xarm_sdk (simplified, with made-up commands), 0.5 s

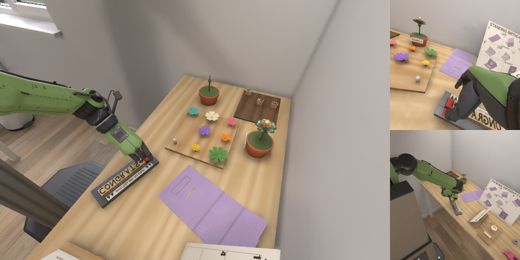R 153 -571 61, 21 -9 -97, -30 -95 2, 39, tips 15 10 124, 15 84 125, 6 43 74, -10 40 66. Base. Camera -99 -880 565, 61 29 -74, 42 -91 -1
arm.set_servo_cartesian([153.2, -570.6, 60.8, 178.7, -13.0, -17.5])
arm.set_gripper_position(344)
arm.move_thumb(14.9, 9.7, 124.5)
arm.move_index(15.1, 83.9, 125.3)
arm.move_middle(5.8, 43.1, 73.9)
arm.move_ring(-10.4, 40.4, 65.6)
base.move(0.0, 0.0, 0.0)

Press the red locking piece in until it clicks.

arm.set_servo_cartesian([151.2, -574.9, 87.2, 176.9, -14.1, -16.5])
arm.set_gripper_position(345)
arm.move_thumb(14.9, 10.4, 124.6)
arm.move_index(15.2, 83.8, 125.8)
arm.move_middle(5.7, 43.1, 74.1)
arm.move_ring(-10.4, 40.4, 66.4)
